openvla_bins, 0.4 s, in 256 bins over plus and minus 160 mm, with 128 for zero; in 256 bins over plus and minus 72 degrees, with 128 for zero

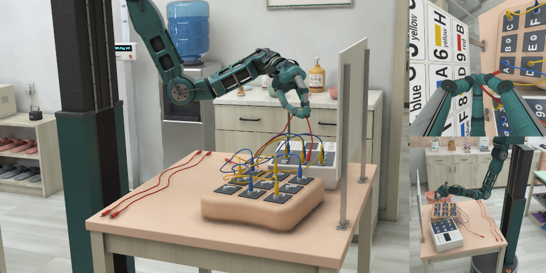R 269 -67 1468, 31 85 -43, -28 52 81, 0, tips 0 -7 154, 6 3 154, -7 4 155. Base. Camera 552, -4 -97 -24

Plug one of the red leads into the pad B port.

101 84 123 129 141 131 24 128 128 128 128 128 128 128 128 128 128 128 128
